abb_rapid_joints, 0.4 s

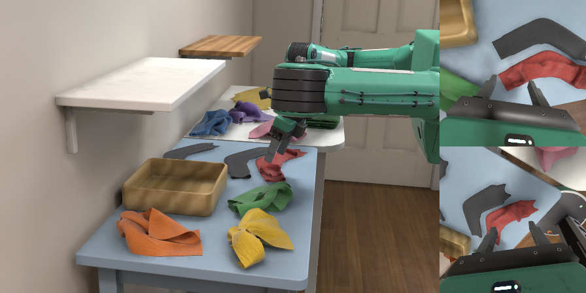R joints 73 55 -68 126 88 -84 123, 477 -174 908, 8 30 -95, -80 -56 -24, 70. L joints 96 31 -101 123 69 -75 78, 501 47 872, 33 -11 -94, -33 -95 0, 70. Torso joints 538. Base. Camera 376 1408 1328, 19 -93 -31, -98 -21 1
T_ROB_R: MoveAbsJ [73.0,54.8,-68.3,125.8,88.3,-84.1,122.5], vmax, fine, tool0;
T_ROB_R: g_MoveTo 70.3;
T_ROB_L: MoveAbsJ [96.1,30.5,-101.4,123.3,69.4,-75.0,77.6], vmax, fine, tool0;
T_ROB_L: g_MoveTo 69.6;
Set_torso [537.9];
Set_base [0.0,0.0,0.0];

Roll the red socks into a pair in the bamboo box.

T_ROB_R: MoveAbsJ [69.5,59.0,-63.8,125.5,93.9,-75.3,126.6], vmax, fine, tool0;
T_ROB_L: MoveAbsJ [95.9,33.1,-101.2,122.9,72.5,-69.7,58.3], vmax, fine, tool0;
T_ROB_L: g_MoveTo 73.6;
